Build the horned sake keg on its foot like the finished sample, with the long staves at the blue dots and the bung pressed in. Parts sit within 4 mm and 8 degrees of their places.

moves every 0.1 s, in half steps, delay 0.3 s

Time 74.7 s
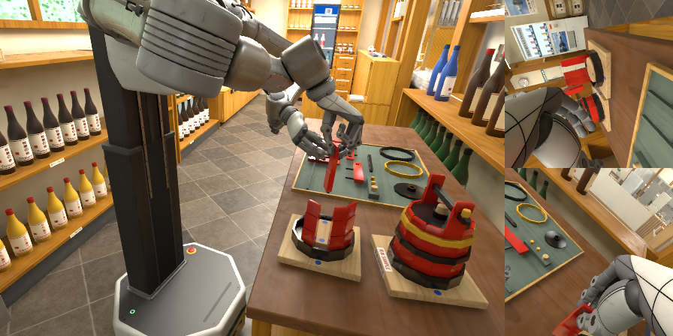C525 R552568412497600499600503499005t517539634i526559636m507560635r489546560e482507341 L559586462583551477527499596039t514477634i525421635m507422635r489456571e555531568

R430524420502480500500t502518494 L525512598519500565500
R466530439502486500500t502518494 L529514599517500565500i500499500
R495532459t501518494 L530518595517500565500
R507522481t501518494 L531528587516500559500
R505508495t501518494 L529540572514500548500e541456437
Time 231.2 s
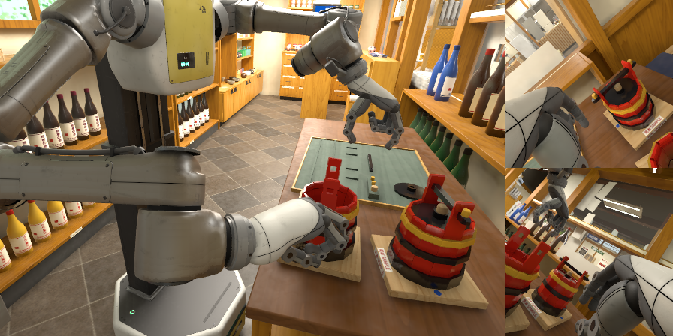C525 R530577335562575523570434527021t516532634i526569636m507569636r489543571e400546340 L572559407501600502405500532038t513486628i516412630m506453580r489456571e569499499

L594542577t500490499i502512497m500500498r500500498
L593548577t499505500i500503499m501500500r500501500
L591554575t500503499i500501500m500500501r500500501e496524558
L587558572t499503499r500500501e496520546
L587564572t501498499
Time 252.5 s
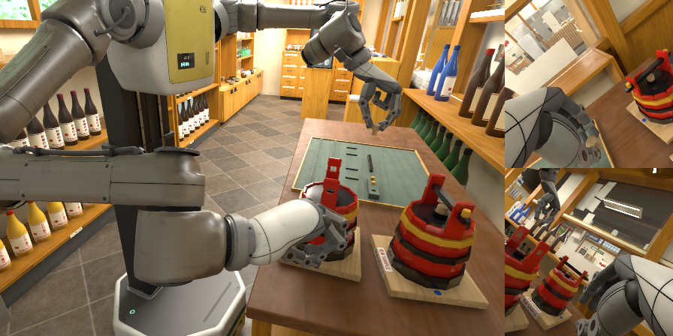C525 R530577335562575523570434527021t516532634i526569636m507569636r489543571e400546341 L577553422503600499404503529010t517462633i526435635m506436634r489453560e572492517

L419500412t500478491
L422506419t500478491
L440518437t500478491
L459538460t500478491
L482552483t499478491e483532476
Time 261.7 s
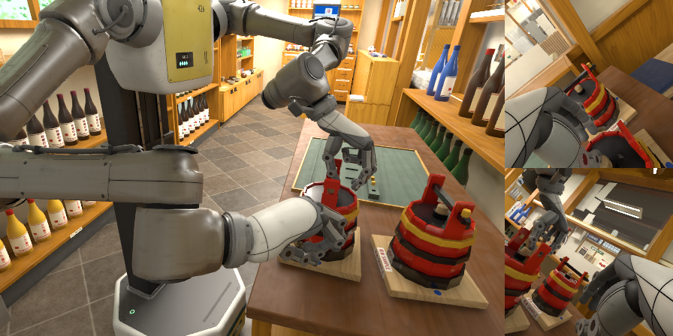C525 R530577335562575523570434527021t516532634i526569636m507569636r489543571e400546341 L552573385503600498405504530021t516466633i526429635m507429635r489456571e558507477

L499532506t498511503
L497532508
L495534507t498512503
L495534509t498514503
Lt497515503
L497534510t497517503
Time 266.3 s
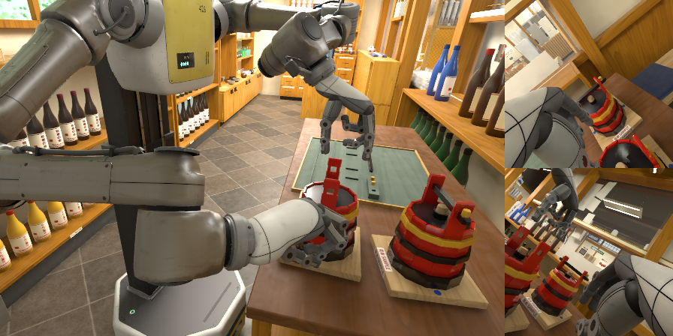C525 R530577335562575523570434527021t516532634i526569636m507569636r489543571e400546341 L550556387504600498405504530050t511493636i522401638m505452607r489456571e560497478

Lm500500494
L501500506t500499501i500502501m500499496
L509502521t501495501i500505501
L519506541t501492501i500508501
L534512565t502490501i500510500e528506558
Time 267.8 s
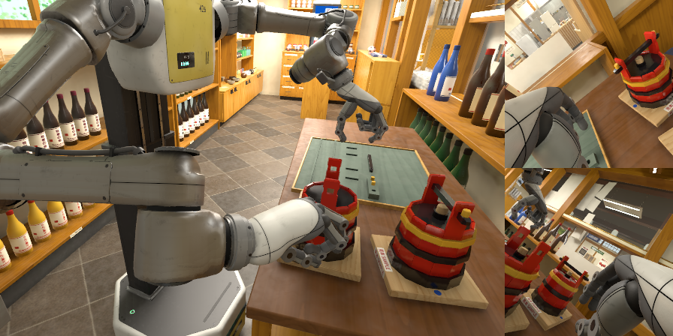C525 R530577335562575523570434527021t516532634i526569636m507569636r489543571e400546341 L574566431503600499405504530033t513486628i517420624m506453580r489456571e573499522

L558530611t501493500i500503500e476500606
L558532611t501495500e473494595
L556536610e470494587
L556534608502500500500
L556536608t500495499i501506498m500500499
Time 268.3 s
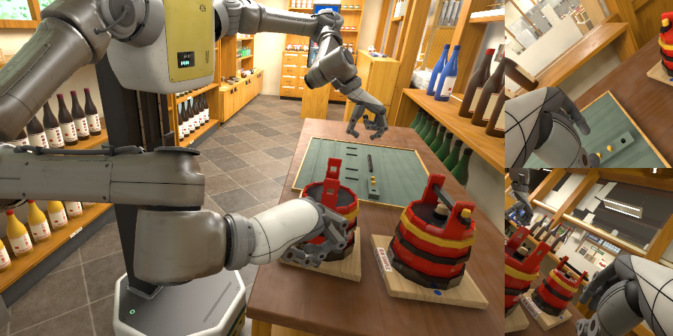C525 R530577335562575523570434527021t516532634i526569636m507569636r489543571e400546341 L590575460502600499405502530016t516474622i518429624m507453580r489456571e569499552

L558538609t500499500i500501500m500500501
L558538609t500498500i500501500m500500501e466494558
L556538608500498500500t500499500i499498500
L556538606i500499500
L554542606500500502500
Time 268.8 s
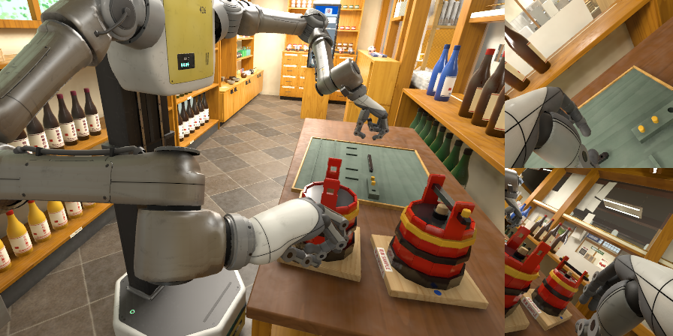C525 R530577335562575523570434527021t516532634i526569636m507569636r489543571e400546340 L605585489501600500405501530011t516470622i518432623m507453580r489456571e560498574

L553542602
L545552587
L534560565e498530500
L517558537
L504546513
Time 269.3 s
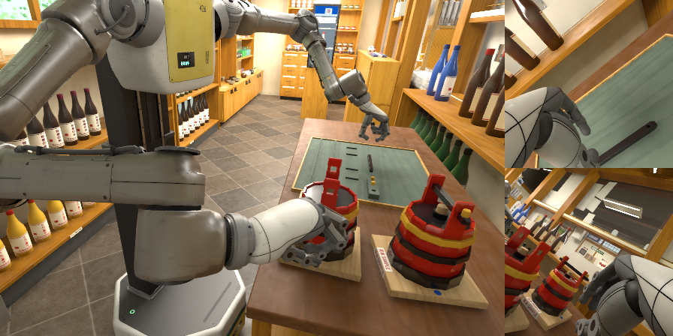C525 R530577335562575523570434527021t516532634i526569636m507569636r489543571e400546341 L620596517499600500405499530011t517469622i518430624m507453580r489456571e552498585

L498526502
hold
hold
hold
hold
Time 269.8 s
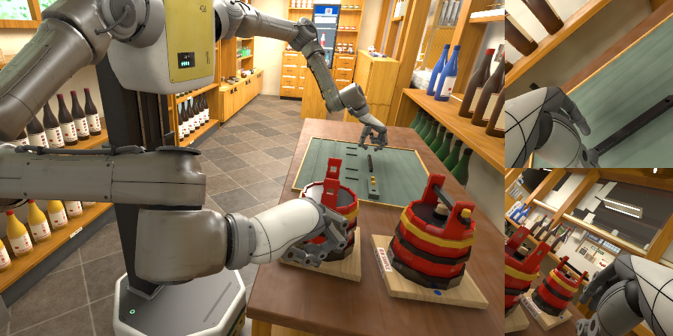C525 R530577335561575523570434527021t516532634i526569636m507569636r489543571e400546341 L624608523500600500405500530011t517469622i518430624m507453581r489456571e552506585

hold
L498498498
hold
hold
L498498500
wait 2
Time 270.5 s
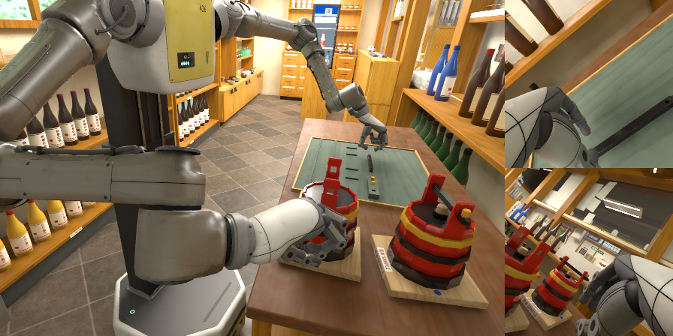C525 R530577335562575523570434527021t516532634i526569636m507569636r489543571e400546341 L624608523500600500404500530011t517469622i518430624m507453581r489456571e552506585

L498512502500498500500
L498526502
L498532502
L498528502
L498524502
L498518502t500499500i500502500
L498510502t501495500i501505500
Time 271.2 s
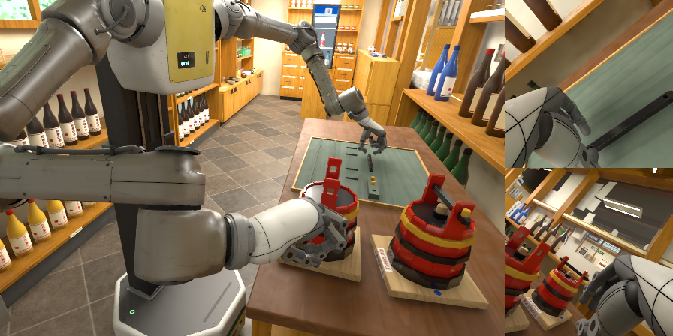C525 R530577335562575523570434527021t516532634i526569636m507569636r489543571e400546341 L624612523500600500404500529011t517469622i518430624m507453581r489456571e552510584

L498502500
Lt501495500i500505500
Lt501496500i500505500
Lt501496500i500505500
Lt500499500i500501500
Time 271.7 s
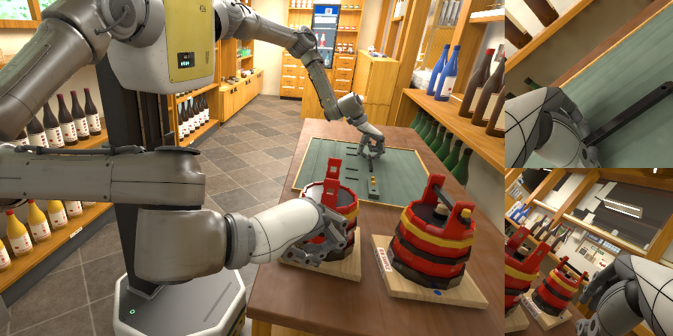C525 R530577335562575523570434527021t516532634i526569636m507569636r489543571e400546341 L624617523500600500404500529005t517465622i519434624m507453580r489456571e552513583

Lt501492497i502508496m500500498r500500499
Lt501483493i503516491m500500496r500500497
Lt502477489i504522486
Lt502478490i504520488m500500497r500500497
Lt502477490i504521488m500500497r500500497
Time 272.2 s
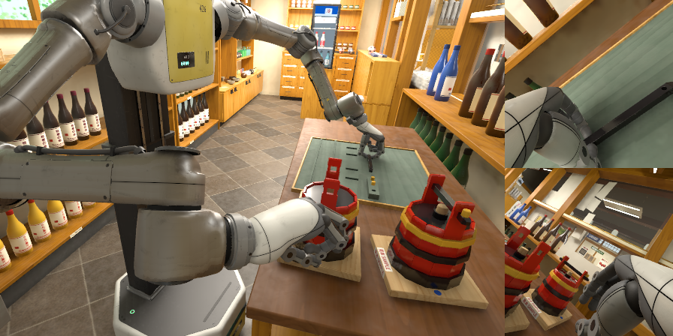C525 R530577335562575523570434527021t516532634i526569636m507569636r489543571e400546341 L624617523500600500404500529000t518462622i519437624m507453580r489456571e552513583

Lt502477490m500500497r500500497
Lt502478490m500500497r500500497
Lt502478490m500500497r500499497
Lt502478490i503521487m500500497r500499497
L498496500t502478490m500500497r500499497
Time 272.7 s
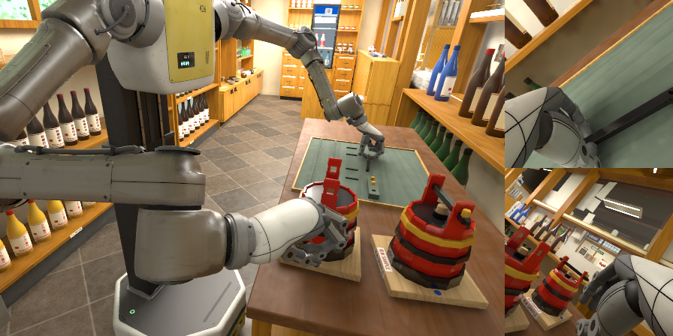C525 R530577335562575523570434527021t516532634i526569636m507569636r489543571e400546341 L623617523500600500404500529000t518460622i520438623m507453574r489456566e552513583

L496480499t502478490m500499497r500499498
L493462495t502478490
L477444475t502478490i503521487m500499499r500499499
L460436452t502478490m500499499e508458499
L446428434t502478490e508456497
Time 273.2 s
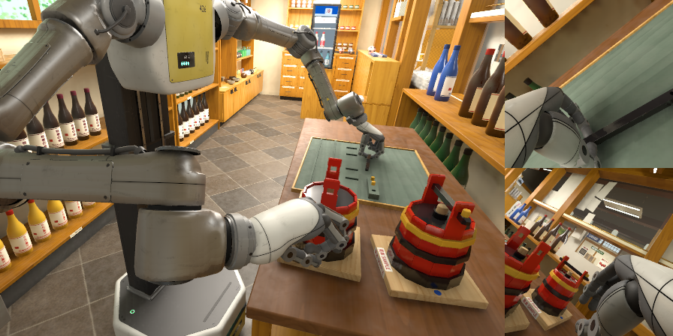C525 R530577335561575523570434527021t516532634i526569636m507569636r489543571e400546341 L623615523500600500404500529000t518460622i520438623m507453569r489455561e551512584

L439422427t503478490e511460491
L436424423t503478489e514466486
L434428420t503478489
L431434416t503478489
L429442414500502502500t503478490
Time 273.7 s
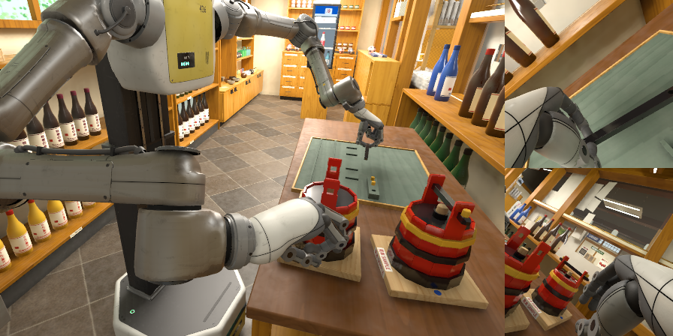C525 R530577335562575523570434527021t516532634i526569636m507569636r489543571e400546341 L613598510500600500404500529000t518460622i520438623m507451568r489454560e552502585

L427450411t503478490e533494450
L425458409t503478490
L424464407500502500500t503478489
L422474405t503478489e542518415
L422480405t503478489
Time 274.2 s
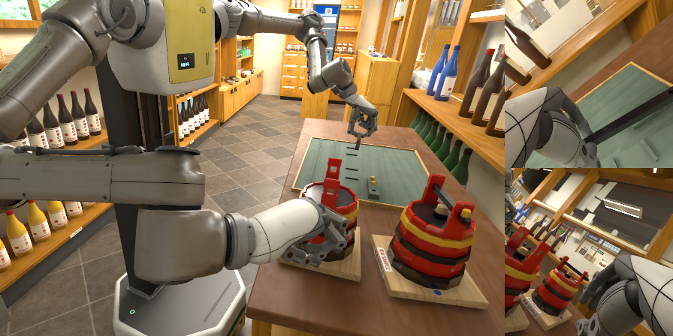C525 R530577335562575523570434527021t516532634i526569636m507569636r489543571e400546341 L595582488500600500404500529000t518460622i520438623m507451568r489454560e558498577

L424484405t503478490
L431488410t503478490
L441490413t503477489e524518396
L452494421t503477489e517510401
L463496428t503478489
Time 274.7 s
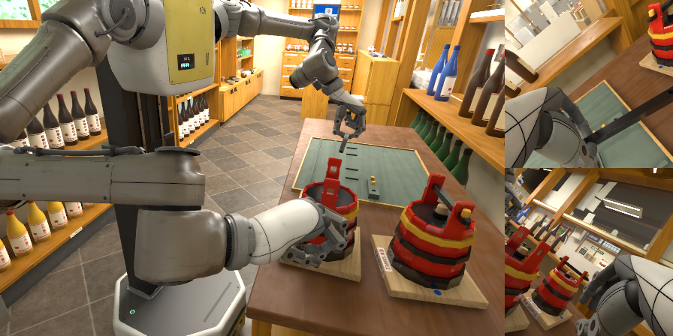C525 R530577335561575523570434527021t516532634i526569636m507569636r489543571e400546340 L575576462500600500405500530000t518460622i520438623m507451568r489454560e568503555

L474498442500502500500t503478489
L484498457t503478489
L491498477t503477490
Lt503477490
Lt503478489
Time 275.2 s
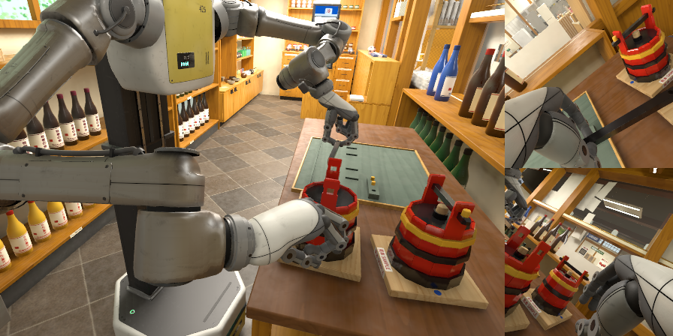C525 R530578335562575523570434527021t516532634i526569636m507569636r489543571e400546341 L563574441500600500405500530000t518460622i520438623m507451568r489454560e572507531

Lt503478489
Lt503478489
Lt503478489
L499498504t504478489
L499498506t504478489
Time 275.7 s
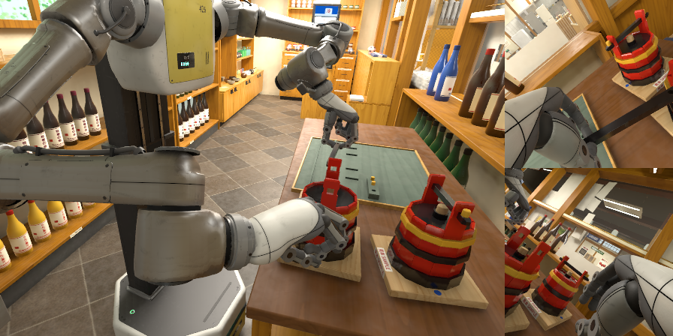C525 R530577335562575523570434527021t516532634i526569636m507569636r489543571e400546341 L562574438500600500405500531000t518460622i520438623m507451568r489454560e572508527

Lt504478489
Lt504478489
Lt504478489
Lt504477489
R501494510499496496500 L500498502502496500500t504477489
R505486525495490491500 L498498500502492502500t504478489
R509478542492482485500 L498498498501488504500t504478489
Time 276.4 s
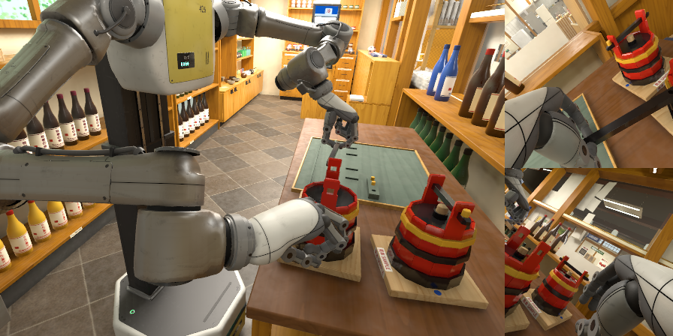C525 R530577335562575523570434527021t516532634i526569636m507569636r489543571e400546341 L562574439500600500405500531000t518460622i520438623m507451568r489454560e572508528

R513468554491474481500 L498498498503486504500
R515464565489468478500 L499498496504490503500
R517462567489466478500e543526508 L497498494
R519462567489466476500e548520506 L495498491500498500500
R517462567487466476500 L495498489
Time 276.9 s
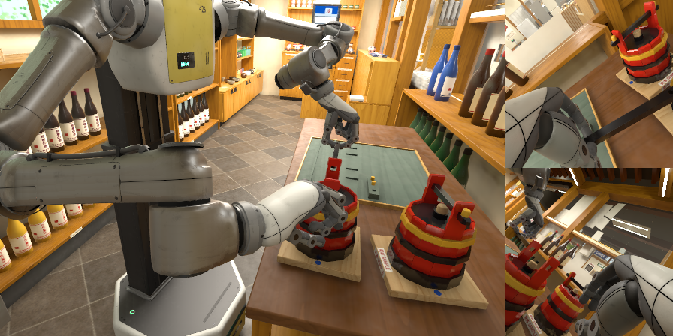C525 R533572344566569529557429541021t516532634i526569636m507569636r489543571e403551343 L562574438497600502403497522000t518460622i520438623m507451568r489454560e572509525

R517470569489470478500 L494498487
R519482569492476483500 L492500487
R518496563495484489500 L493500489
R514506548497492496500 L497498496
R506508531 Le501494496
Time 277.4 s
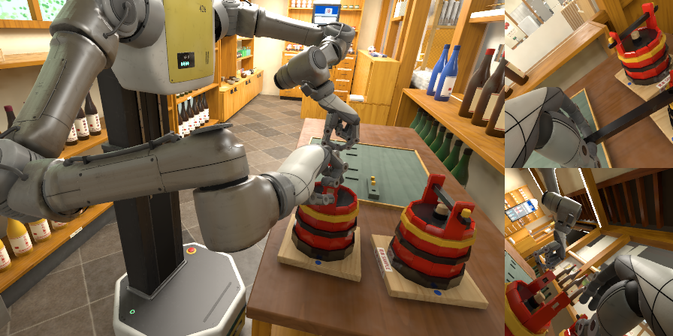C525 R538564362569559541527425561021t516532634i526569636m507569636r489543571e414557346 L561574434497600503402496521000t518460622i520438623m507451568r489454560e571509520

hold
R499500504
hold
hold
hold
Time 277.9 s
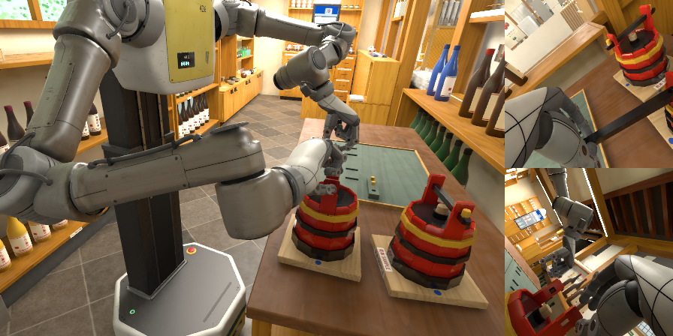C525 R540565371569558544521426564021t516532634i526569636m507569636r489543571e418561348 L560574433497600503402496521000t518460622i520438623m507451568r489454560e571509518

R499498508 L497498496498500498500
R500498512 L494496485499502496500
R500498512 L488498470501502496500
R500498512 L486498458
R500498512502500500500e502500498 L482498451
R500498512e502500498 L482498451e491500446
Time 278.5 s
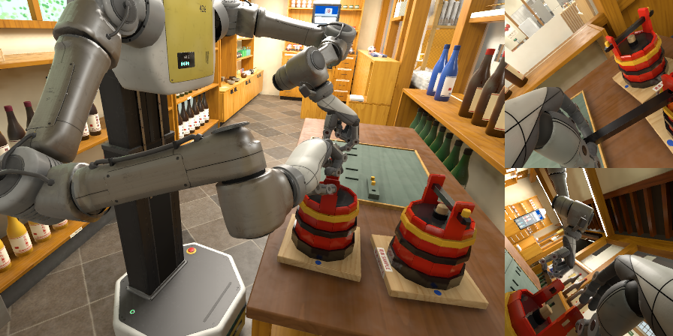C525 R541565372569558544521426564021t516532634i526569636m507569636r489543571e418561349 L560574431498600502402498522000t518460622i520438623m507451568r489454560e571509517

R501498508e504500499 L484498453e489500448
R499498506 L484498455e487502450
L484498457e486504454
L487498464e487502460
L493500479
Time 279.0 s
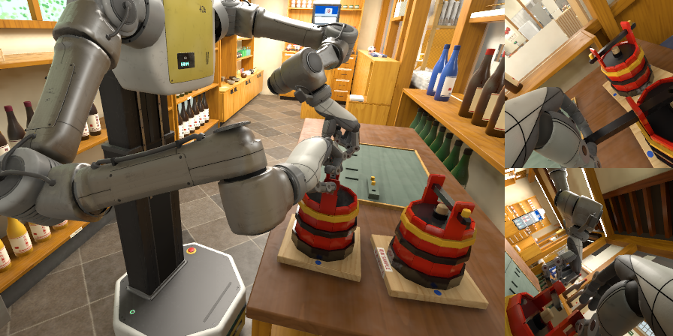C525 R541565374569557544522425563021t516532634i526569636m507569636r489543571e418561348 L556574418499600503402498522000t518460622i520438623m507451568r489454560e569510503

hold
hold
hold
L497498504
hold
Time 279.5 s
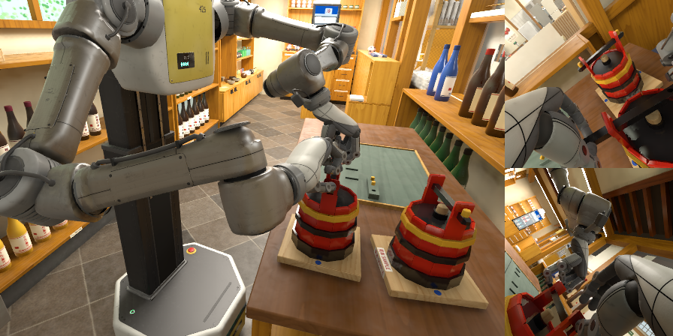C525 R541565374569557545522425563021t516532634i526569636m507569636r489543571e418561348 L554574410499600503402499522000t518460622i520438623m507451568r489454560e566510495

L498498502499500496500
L498498500499500494500
L497498496
L495498491
L493498489
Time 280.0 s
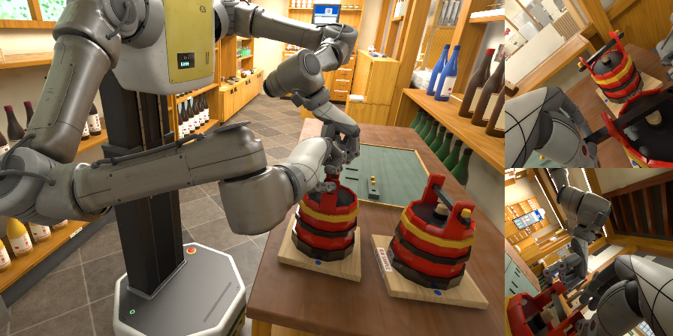C525 R541565374569557545522425563021t516532634i526569636m507569636r489543571e418561348 L553574410500600502402500522000t518460622i520438623m507451568r489454560e566510495

L494498487
L496498487
L495498489
L495498493
L498498500
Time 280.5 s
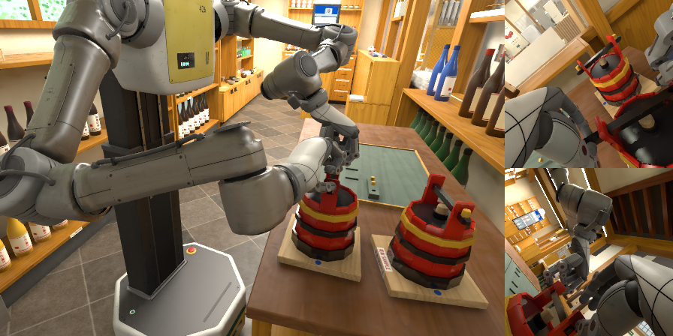C525 R541565374569557545522425563021t516532634i526569636m507569636r489543571e418561348 L552574407502600502402501522000t518460622i520438623m507451568r489454560e565511492

hold
hold
Lt504483492i503516491
Lt501494498i500506498
Lt500501500i501500500
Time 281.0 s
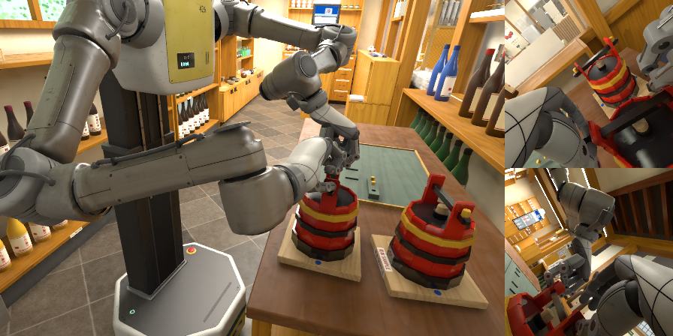C525 R541565374569557545522425563021t516532634i526569636m507569636r489543571e418561348 L552574405502600502402501522000t518460622i520438623m507451568r489454560e564511490

Li501499500
Li501499500
Lt500500499i500499500
Lt500502500i500497500
Lt499506500i499494500m500501504r500501503
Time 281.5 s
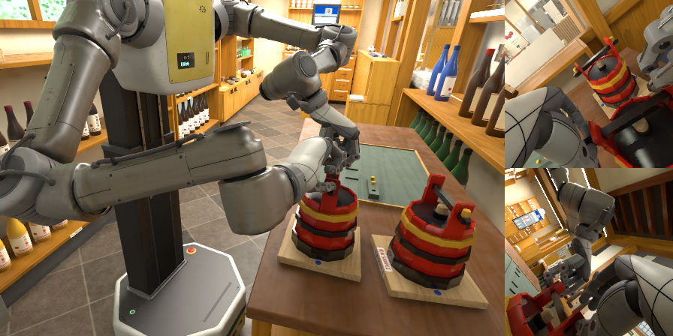C525 R541565374569557545522425563021t516532634i526569636m507569636r489543571e418561348 L552574405502600502402501522002t518463622i520437624m507451568r489454560e564511490

Lm500501506r500501506
Li499497500m500500506r500501506
Li499499500m500500507r500501506
Lm500500506r500501505
Lm500501505r500501504
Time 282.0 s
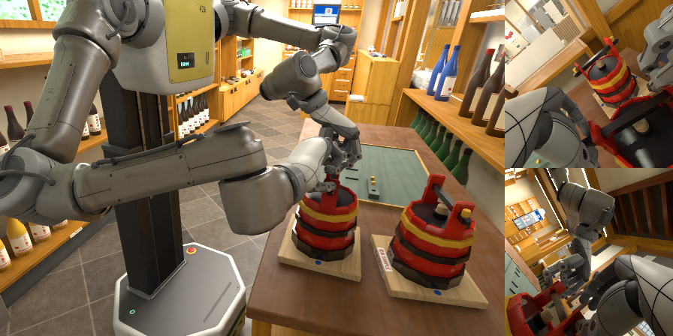C525 R541565374569557545522425563021t516532634i526569636m507569636r489543571e418561348 L552574405502600502402501522009t517467622i519431624m507452571r489455563e564511490

Lm500500502
L499494504m500500501
L499480504
L499464506
L502444516e511464512
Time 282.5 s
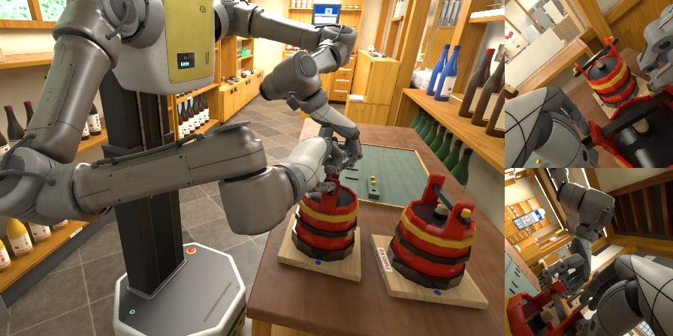C525 R541565374569557545522425563021t516532634i526569636m507569636r489543571e418561348 L552574405502600502402501522011t517469622i518430624m507453580r489456571e564511490

L510432532
L530438550502500498500
L549460567506502499500
L566492578508504499500e523480582
L578520581508504497500e519490585
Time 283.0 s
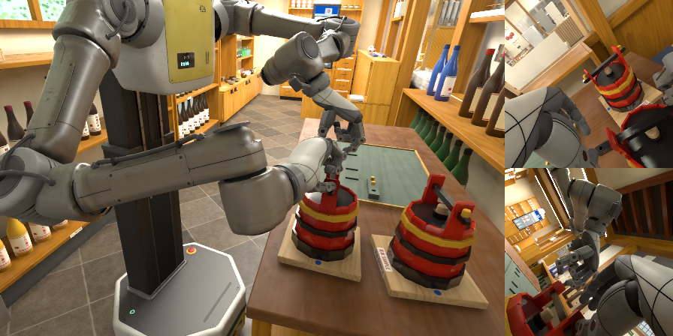C525 R541565374569557545521425563021t516532634i526569636m507569636r489543571e418561348 L553563408502600502402502522011t517469622i518430624m507453580r489456571e566504493

L582540582508502497500e513506584
L580548581508502497500e507514580
L576554579508504497500e504516577
L574558577506504497500e500516573
L573564574506504497500e497520566
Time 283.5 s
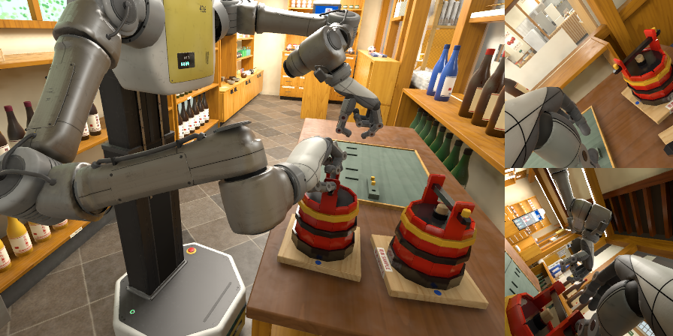C525 R541565374569557545522425563021t516532634i526569636m507569636r489543571e418561348 L571563428504600508403502524011t517469622i518430624m507453580r489456571e572500514

L573568574507502495500e494524558
L569574570507502495500e493526550
L562576565506502497500
L548578551504502499500
L532576535502502498500
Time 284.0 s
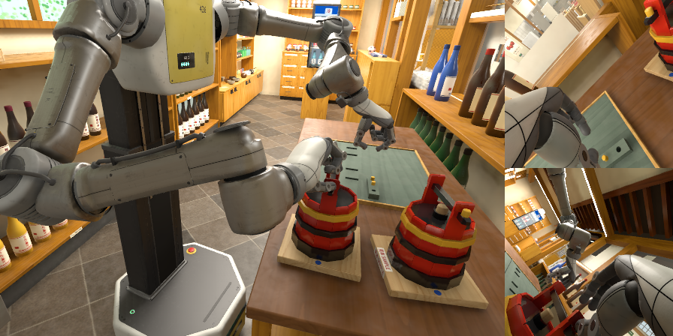C525 R541565374569557544522425563021t516532634i526569636m507569636r489543571e418561348 L592580448507599515404503528011t517469622i518430624m507453580r489456571e572505533

L516566518
L505548507e493532493
L500524502e497514492
hold
hold
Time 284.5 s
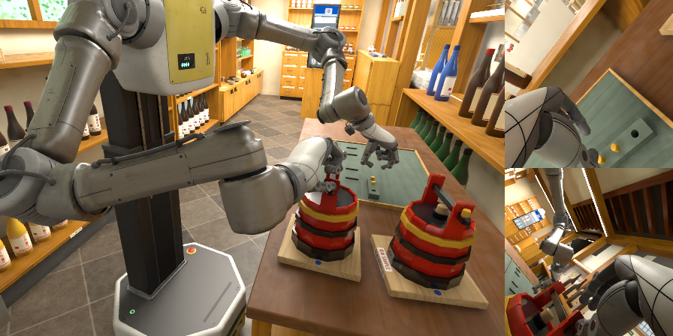C525 R541565374569558544522425563021t516532634i526569636m507569636r489543571e418561348 L603600460508598520404502529011t517469622i518430624m507453580r489456571e570515540

hold
hold
hold
L497514496
L495528491500502498500
L495532493
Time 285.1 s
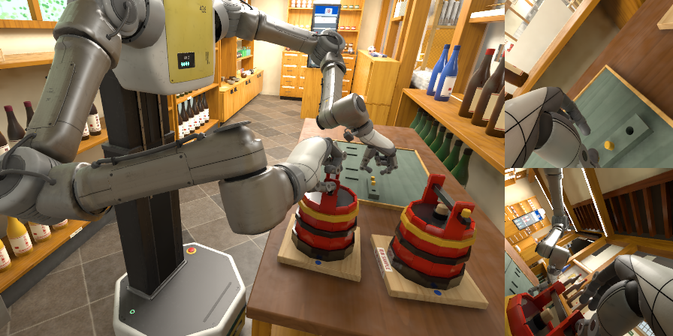C525 R541565374569557545522425563021t516532634i526569636m507569636r489543571e418561348 L604603460509598519404503529011t517469622i518430624m507453580r489456571e569516539

L496528499
L498522502
L498518502t500499500i500502500
Lt501496500i501505500
hold
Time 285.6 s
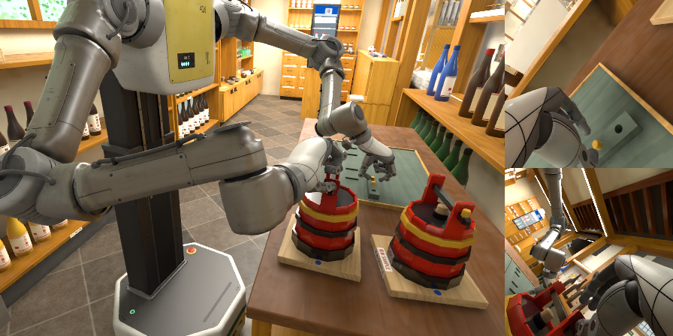C525 R541565374569557545522425563021t516532634i526569636m507569636r489543571e418561348 L603609458510598519405503530011t517469622i518430624m507453580r489456571e568521537

L500498502t501496501i500500499
Lt501496500i500500499
Lt501496500
Lt501495500
Lt501496500
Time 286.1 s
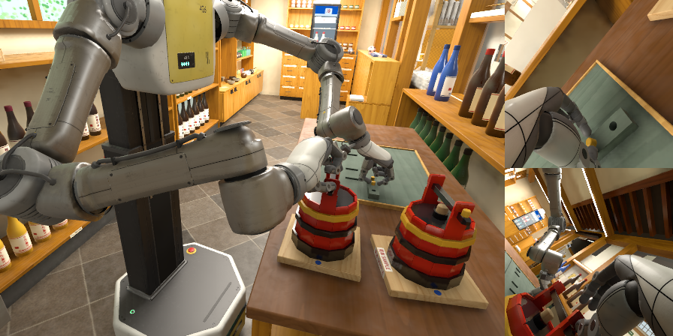C525 R541565374569557545522425563021t516532634i526569636m507569636r489543571e418561348 L603612458510598519405504530006t517465622i519432624m507453580r489456571e568523536

Lt500499499i500502499
Lt500495498i500506498m500500498r500500498
Lt501491496i502510496m500500496r500500497
Lt501490496i502509496r500500497
Lt501489496i501508497m500500497r500500497
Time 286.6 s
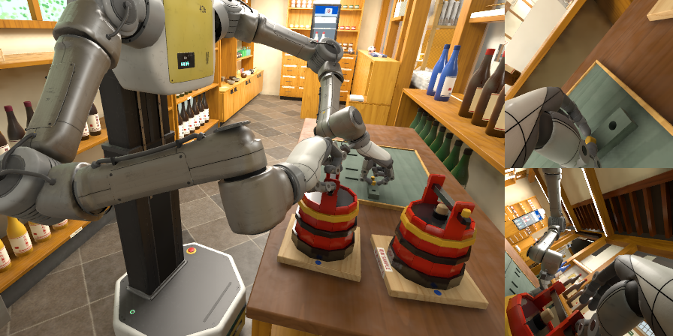C525 R541565374569557545522425563021t516532634i526569636m507569636r489543571e418561348 L603612458510598519405504530002t518460622i519432623m507453580r489456571e568523536

Lt501489496m500500497r500500497
Lt501489496m500500497r500500497
Lt501489497m500500497r500500497
Lt501489496m500500497r500499497
Lt501489496m500500497r500499497
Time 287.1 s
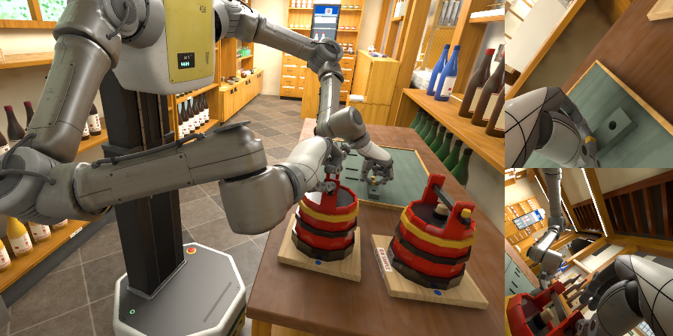C525 R541565374569557545522425563021t516532634i526569636m507569636r489543571e418561348 L603612458510598519405504530000t518459621i519436622m507453575r489456566e568523536

Lt501490496m500500497
L500490502t501490496m500499497r500499498
L500482502
L500476502e506480497
L498472500
